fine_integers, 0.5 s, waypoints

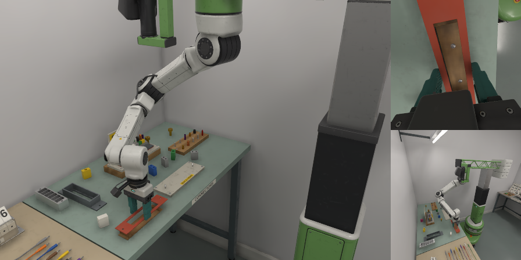R 502 232 842, 0 0 -100, -100 2 0, 53. Base. Camera -170 939 1614, 48 -77 -43, -85 -53 -1
50234,23228,84227,-21987,22425,40,5316,0,0,0

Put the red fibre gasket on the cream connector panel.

52787,3642,86054,-21982,22439,46,5062,8,0,0
